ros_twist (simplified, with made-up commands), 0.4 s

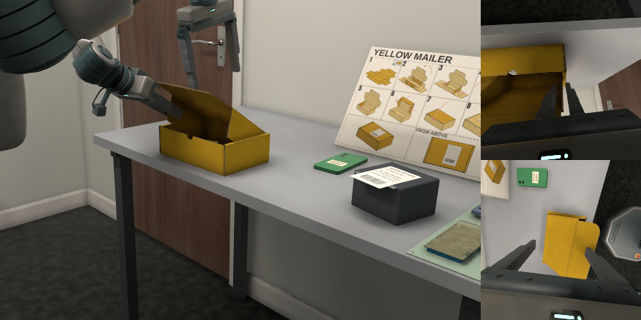R 631 8 217, 21 0 -98, -98 -1 -21, 128. L 610 141 108, 84 0 -54, -4 100 -7, 24. Base. Camera -205 -858 403, 70 65 -31, 69 -73 2

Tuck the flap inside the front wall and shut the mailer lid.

right_twist: {linear: {x: 0.000, y: 0.000, z: 0.000}, angular: {x: 0.00, y: 0.00, z: 0.00}}
right_gripper: {position: 0.128}
left_twist: {linear: {x: -0.063, y: 0.001, z: 0.042}, angular: {x: 0.01, y: 0.24, z: 0.02}}
left_gripper: {position: 0.024}
cmd_vel: {linear: {x: 0.000, y: 0.000}, angular: {z: 0.000}}
